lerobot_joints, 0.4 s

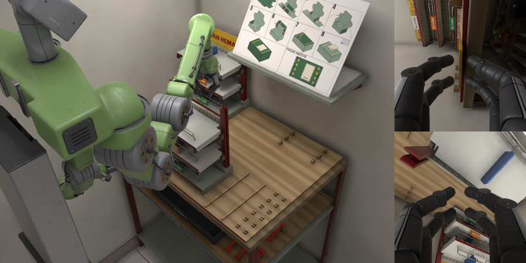R joints -27 27 74 19 115 155 13, 556 57 1206, 6 6 -100, -63 77 1, 13, tips 19 -14 146, 18 14 146, -18 14 147, -18 -15 146. L joints 91 -30 30 46 -121 105 12, 329 363 861, 100 8 -1, -1 0 -100, 18, tips 19 17 146, 18 -17 147, -18 -17 146, -18 17 147. Torso joints 831. Base. Camera -261 -879 2062, 48 59 -64, 74 -67 -6
{"right_j1.pos": -27.5, "right_j2.pos": 27.3, "right_j3.pos": 73.7, "right_j4.pos": 19.2, "right_j5.pos": 115.3, "right_j6.pos": 155.3, "right_j7.pos": 12.6, "right_grip.pos": 10, "right_thumb_x.pos": 18.7, "right_thumb_y.pos": -14.3, "right_thumb_z.pos": 146.4, "right_index_x.pos": 18.4, "right_index_y.pos": 14.3, "right_index_z.pos": 146.2, "right_middle_x.pos": -18.4, "right_middle_y.pos": 14.2, "right_middle_z.pos": 146.7, "right_ring_x.pos": -18.4, "right_ring_y.pos": -14.5, "right_ring_z.pos": 146.4, "left_j1.pos": 90.9, "left_j2.pos": -29.9, "left_j3.pos": 29.8, "left_j4.pos": 45.6, "left_j5.pos": -120.8, "left_j6.pos": 105.4, "left_j7.pos": 11.9, "left_grip.pos": 15, "left_thumb_x.pos": 18.5, "left_thumb_y.pos": 17.2, "left_thumb_z.pos": 146.5, "left_index_x.pos": 18.4, "left_index_y.pos": -17.2, "left_index_z.pos": 146.7, "left_middle_x.pos": -18.4, "left_middle_y.pos": -16.9, "left_middle_z.pos": 146.1, "left_ring_x.pos": -18.4, "left_ring_y.pos": 17.0, "left_ring_z.pos": 146.7, "t1.pos": 831.0, "forward.pos": 0.0, "left.pos": 0.0, "turn_left.pos": 0.0}

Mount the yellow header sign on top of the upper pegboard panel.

{"right_j1.pos": -27.5, "right_j2.pos": 27.4, "right_j3.pos": 73.6, "right_j4.pos": 19.2, "right_j5.pos": 115.3, "right_j6.pos": 155.3, "right_j7.pos": 12.6, "right_grip.pos": 11, "right_thumb_x.pos": 18.7, "right_thumb_y.pos": -13.7, "right_thumb_z.pos": 146.4, "right_index_x.pos": 18.4, "right_index_y.pos": 14.4, "right_index_z.pos": 146.1, "right_middle_x.pos": -18.4, "right_middle_y.pos": 14.3, "right_middle_z.pos": 146.6, "right_ring_x.pos": -18.4, "right_ring_y.pos": -14.6, "right_ring_z.pos": 146.3, "left_j1.pos": 86.8, "left_j2.pos": -29.0, "left_j3.pos": 29.5, "left_j4.pos": 44.7, "left_j5.pos": -116.3, "left_j6.pos": 102.0, "left_j7.pos": 13.1, "left_grip.pos": 15, "left_thumb_x.pos": 18.5, "left_thumb_y.pos": 17.3, "left_thumb_z.pos": 146.5, "left_index_x.pos": 18.4, "left_index_y.pos": -17.0, "left_index_z.pos": 146.2, "left_middle_x.pos": -18.4, "left_middle_y.pos": -17.1, "left_middle_z.pos": 146.2, "left_ring_x.pos": -18.4, "left_ring_y.pos": 16.7, "left_ring_z.pos": 146.9, "t1.pos": 831.0, "forward.pos": 0.0, "left.pos": 0.0, "turn_left.pos": 0.0}
